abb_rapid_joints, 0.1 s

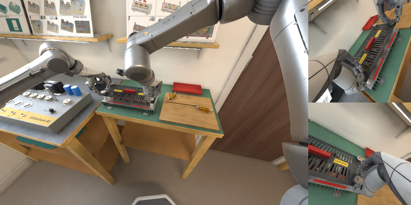R joints 127 38 -107 104 -89 78 -60, 547 -25 99, 0 1 -100, 84 -55 0, 28, tips 15 29 134, 26 72 135, 6 73 135, -10 44 63. L joints 60 68 -37 115 88 -73 8, 630 239 99, 0 1 -100, -65 76 1, 27, tips 15 -30 134, 25 -72 135, 6 -74 135, -11 -45 61. Torso joints 563. Base. Head -5 41. Camera 139 -5 421, 75 -6 -65, -8 -100 0
T_ROB_R: MoveAbsJ [126.7,37.6,-107.2,103.9,-88.6,78.0,-60.4], vmax, fine, tool0;
T_ROB_R: g_MoveTo 27.8;
T_ROB_R: Set_thumb [14.9,28.5,134.1];
T_ROB_R: Set_index [26.0,72.5,135.5];
T_ROB_R: Set_middle [6.1,72.5,135.2];
T_ROB_R: Set_ring [-10.3,44.1,63.0];
T_ROB_L: MoveAbsJ [59.6,67.9,-37.1,115.1,88.1,-72.6,8.3], vmax, fine, tool0;
T_ROB_L: g_MoveTo 26.8;
T_ROB_L: Set_thumb [15.1,-29.7,134.0];
T_ROB_L: Set_index [25.4,-71.7,135.3];
T_ROB_L: Set_middle [6.4,-73.6,134.9];
T_ROB_L: Set_ring [-10.7,-44.8,61.4];
Set_torso [563.2];
Set_base [0.0,0.0,0.0];
Set_head [-4.7,40.6];

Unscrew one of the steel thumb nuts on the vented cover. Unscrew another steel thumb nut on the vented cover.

T_ROB_R: MoveAbsJ [126.0,30.5,-109.8,92.4,-75.8,90.1,-42.4], vmax, fine, tool0;
T_ROB_R: g_MoveTo 28.3;
T_ROB_R: Set_thumb [14.6,29.7,134.0];
T_ROB_R: Set_index [26.2,72.8,135.2];
T_ROB_R: Set_middle [7.1,72.5,135.2];
T_ROB_R: Set_ring [-10.3,43.7,69.6];
T_ROB_L: MoveAbsJ [62.5,62.9,-34.7,101.9,106.9,-81.7,-27.8], vmax, fine, tool0;
T_ROB_L: g_MoveTo 27.7;
T_ROB_L: Set_thumb [15.2,-29.3,133.9];
T_ROB_L: Set_index [25.4,-73.0,135.3];
T_ROB_L: Set_middle [6.4,-73.9,135.2];
T_ROB_L: Set_ring [-10.7,-44.3,67.4];
Set_base [-0.1,0.2,0.0];
